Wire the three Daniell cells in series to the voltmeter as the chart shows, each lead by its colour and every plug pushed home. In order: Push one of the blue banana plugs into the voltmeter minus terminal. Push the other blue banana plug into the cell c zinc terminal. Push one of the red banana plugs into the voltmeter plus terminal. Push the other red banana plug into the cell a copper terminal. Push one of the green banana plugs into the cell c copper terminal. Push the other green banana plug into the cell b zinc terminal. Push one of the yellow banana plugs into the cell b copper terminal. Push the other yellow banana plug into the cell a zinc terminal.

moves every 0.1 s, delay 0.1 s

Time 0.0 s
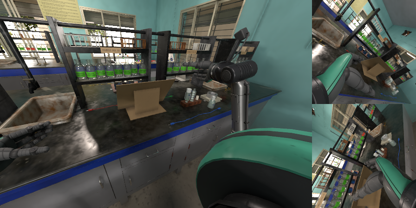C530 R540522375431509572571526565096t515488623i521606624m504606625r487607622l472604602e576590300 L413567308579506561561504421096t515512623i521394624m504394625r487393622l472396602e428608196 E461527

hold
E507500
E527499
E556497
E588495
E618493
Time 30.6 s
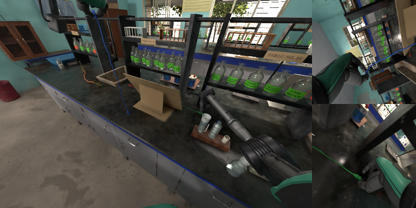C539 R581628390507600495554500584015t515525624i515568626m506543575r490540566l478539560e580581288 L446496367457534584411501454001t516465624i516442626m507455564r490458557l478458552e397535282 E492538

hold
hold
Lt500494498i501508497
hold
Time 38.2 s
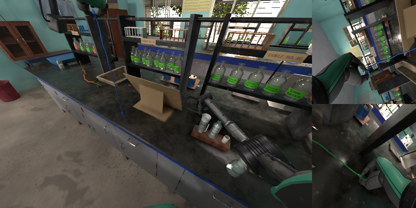C539 R580636391507600495553500585000t515535624i516557625m506544572r490540564l478539558e578582288 L446496367457534584411501454001t515465624i516442625m507455564r490458557l478458552e397535282 E492538

Rm500500497r500500497l501501498
Rm500500497r500500497l500500498
hold
Rm500500497r500501497l500500498
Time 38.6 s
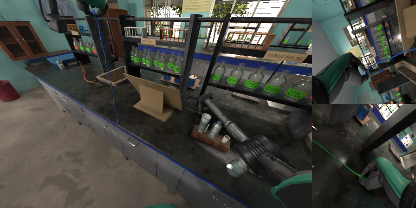C539 R580636391507600496553500585000t515535624i516557625m506544568r490540561l479540555e578582288 L446496367457534584411501454001t515465624i516442625m507455564r490458557l478458552e397535282 E492538

hold
Rm500500497r500501497l500501498
hold
Rm500501498r500501498l500501498
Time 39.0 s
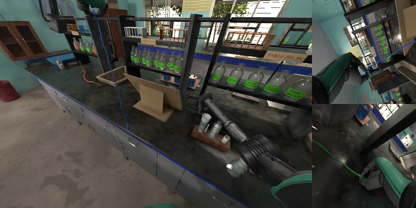C539 R580636391507600496553500585000t515535624i516557625m507544565r490541558l478540553e578582288 L446496367457534584411501454001t515465624i516442625m507455564r490458557l478458552e397535282 E492538

R500496500t502514495i502487495m500501498
R500486500t502516495i502485495r499502499l500501499
R500474500
R500466499i502485494
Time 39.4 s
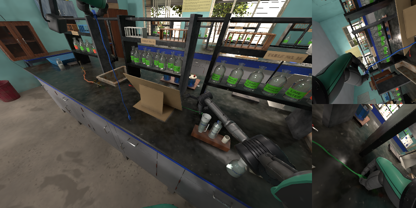C539 R580634391507600495553500585001t515536624i516557625m507545563r490542556l478541551e578582288 L446496367457534584411500454001t515465624i516442625m507455564r490458557l478458552e397535282 E492538

R501461498502500499500
R502456497505499498500
R503451495508497497500
R504447493510496496500
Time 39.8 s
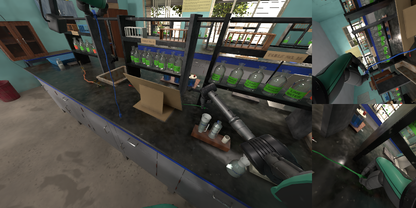C539 R581619391509600499553496585000t515536624i516557625m507545563r489543556l478542551e582580287 L446496367457534584411501454001t515465624i516442625m507455564r490458557l478458552e397535282 E492538

R505444491512496495500
R505443491513496494500
R504444492513496494500e521491490
R503444494513496495500
